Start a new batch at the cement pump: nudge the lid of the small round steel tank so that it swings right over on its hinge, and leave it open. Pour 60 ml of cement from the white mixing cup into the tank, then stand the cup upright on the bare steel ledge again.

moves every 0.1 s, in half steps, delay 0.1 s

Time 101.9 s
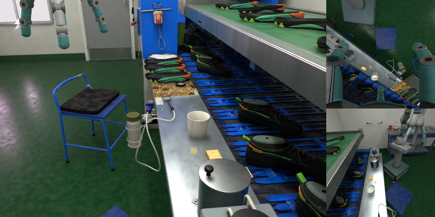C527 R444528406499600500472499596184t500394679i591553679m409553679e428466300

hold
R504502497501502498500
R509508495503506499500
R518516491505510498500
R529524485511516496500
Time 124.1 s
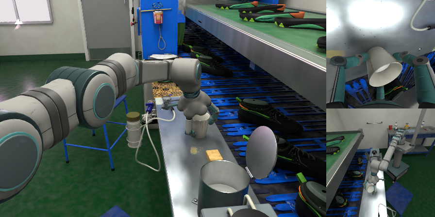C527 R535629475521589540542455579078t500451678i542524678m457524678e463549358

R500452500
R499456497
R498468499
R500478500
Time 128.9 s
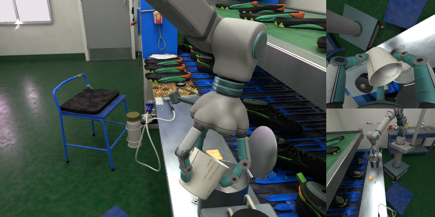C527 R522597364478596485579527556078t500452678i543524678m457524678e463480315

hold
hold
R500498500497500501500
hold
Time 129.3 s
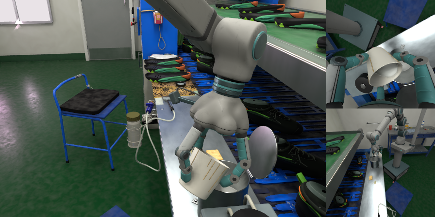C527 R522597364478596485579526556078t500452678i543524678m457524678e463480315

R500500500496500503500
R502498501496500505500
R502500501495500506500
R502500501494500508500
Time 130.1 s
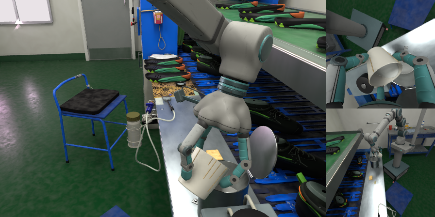C527 R522597364470593479576537553078t500452678i543524678m457524678e468485319

R500498500494500508500
R502500501494500508500
R502500501494500508500
R501500503494500508500
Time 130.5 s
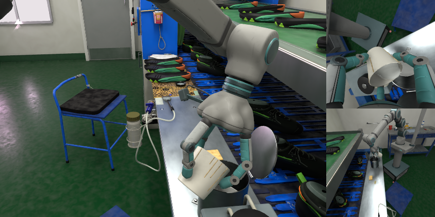C527 R522597364464590474574544552078t500452678i543524678m457524678e471489322

R501498503496500509500
R502498501497500507500
R502498501495500506500
R502498501495500506500
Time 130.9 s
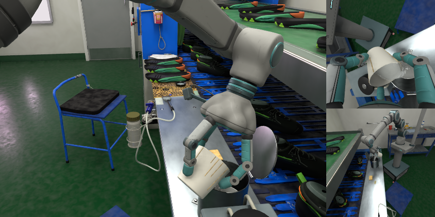C527 R522597365459587471571550550078t500452678i543524678m457524678e474493324

R502500501497500505500
R500500500498502504500
R500500500
hold
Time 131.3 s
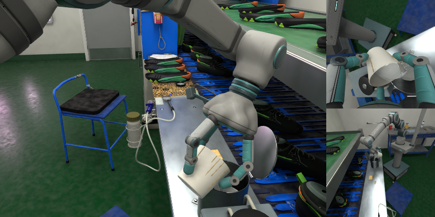C527 R522597365456584469569554548078t500452678i543524678m457524678e476496326

hold
hold
hold
hold
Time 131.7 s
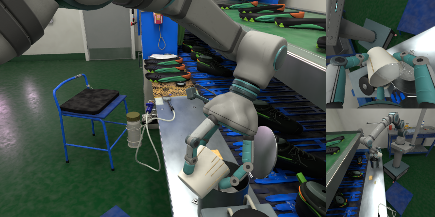C527 R522597365455584469569554548078t500452678i543524678m457524678e476496326

hold
hold
hold
hold
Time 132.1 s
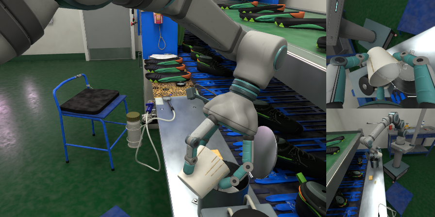C527 R522597365455584469569554548078t500452678i543524678m457524678e476496326

hold
hold
hold
R500498500502498496500
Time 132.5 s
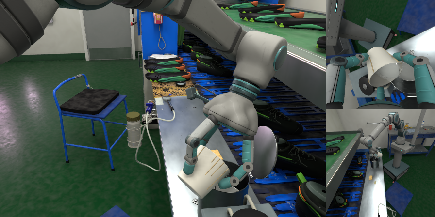C527 R522597365455584469569554548078t500452678i543524678m457524678e476496326

R498498499506498492500
R496498498511500486500
R495496496515500478500
R495490496517500475500
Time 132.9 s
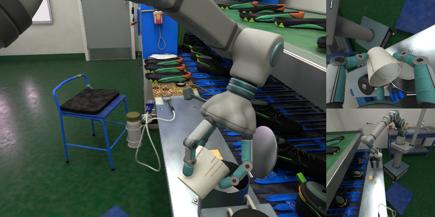C527 R522597365461588473572548551078t500452678i543524678m457524678e473492324

R495486497520500472500
R495478502520498472500
R497470510520498472500
R498470517520500472500
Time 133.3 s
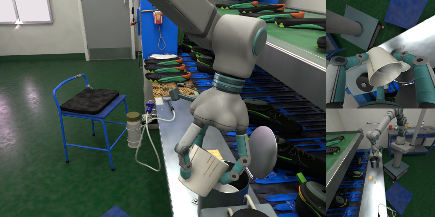C527 R522595365480597486579525556078t500452678i543524678m457524678e462479313

R499470526520498472500e452458461
R501476538520498472500
R502482550520498472500
R504484569520494472500
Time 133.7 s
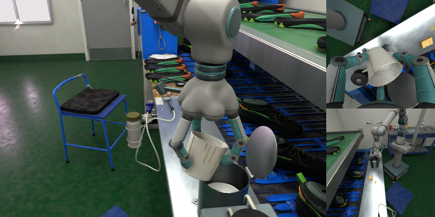C527 R522589371501600501581498559078t500452678i543524678m458524678e451470305

R506488585519492474500
R506494594517490479500
R506498598514488485500
R506502603512488488500
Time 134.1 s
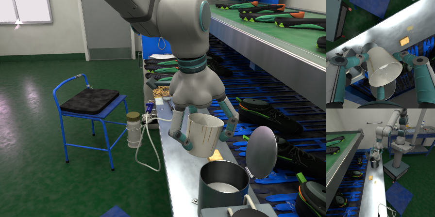C527 R524586389520597516575475561078t500452678i543524678m458524678e447470306

R506502603509488491500
R506504603508486493500
R506506603508486493500
R506510603507486495500
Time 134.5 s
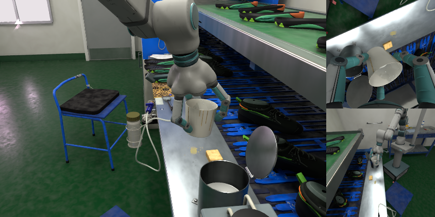C527 R525587412525594524567466566078t500452678i543524678m458524678e450476317

R506514603506486496500
R507522601506484496500
R506530598504484495500
R506540594504486497500
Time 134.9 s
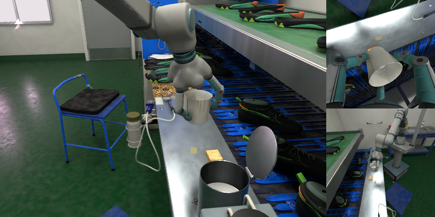C527 R526590435525592531558461572077t500452678i543524678m458524678e453486330

R505548591504488497500
R507556586504488497500
R506566579503488499500
R504578569503488499500
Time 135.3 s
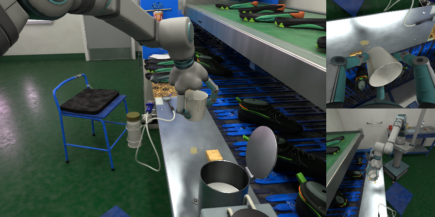C527 R527600456524591534550458576077t500452678i543524678m458524678e457503345

R504580560503490499500
R504576546503492499500
R503566535503494499500
R502552523503496499500
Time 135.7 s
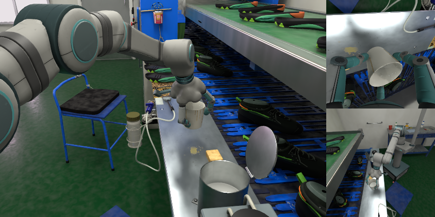C527 R528617469521591537544458579077t500452678i543524678m458524678e460525354

R502542514
R502530510502498501500
R500524504
R501516503
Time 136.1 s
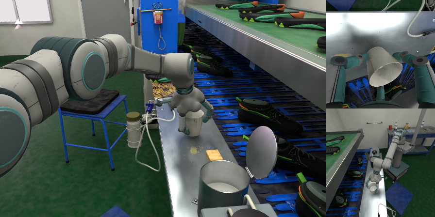C527 R528627473520590538542457580077t500452678i543524678m458524678e461537357

R501512503
R500510500
R501508498
hold
